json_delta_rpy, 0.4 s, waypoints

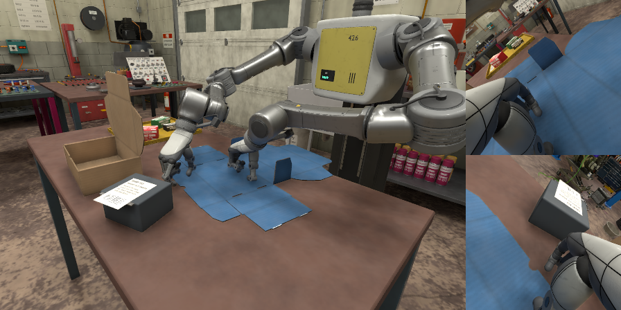R 735 -38 11, -13 -5 -99, 93 34 -14, 28, tips 15 20 123, 17 81 123, 6 47 80, -11 43 72. L 554 24 5, 1 -4 -100, -1 100 -4, 29, tips 15 -19 120, 17 -81 123, 6 -47 80, -11 -44 72. Base. Camera 989 639 383, -50 -78 -38, -84 54 1

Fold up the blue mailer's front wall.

{"right": {"position": {"x": -15.3, "y": 0.3, "z": -5.7}, "rotation": {"roll": 0.1, "pitch": 0.1, "yaw": 0.0}, "thumb": {"thumb_x": -0.2, "thumb_y": 0.2, "thumb_z": -0.1}, "index": {"index_x": -0.4, "index_y": -0.4, "index_z": 0.3}, "middle": {"middle_x": 0.0, "middle_y": -0.4, "middle_z": 0.6}, "ring": {"ring_x": 0.0, "ring_y": 0.8, "ring_z": -0.5}}, "left": {"position": {"x": -0.6, "y": 0.5, "z": -21.0}, "rotation": {"roll": -0.7, "pitch": 0.5, "yaw": -0.5}, "grip": 0.27, "thumb": {"thumb_x": 0.0, "thumb_y": -1.6, "thumb_z": 3.5}, "index": {"index_x": 0.0, "index_y": -0.1, "index_z": 0.6}, "middle": {"middle_x": 0.0, "middle_y": 0.0, "middle_z": 0.1}, "ring": {"ring_x": 0.0, "ring_y": 0.0, "ring_z": 0.1}}, "base": {"forward": 0.0, "left": -0.3, "turn_left": 0.0}}
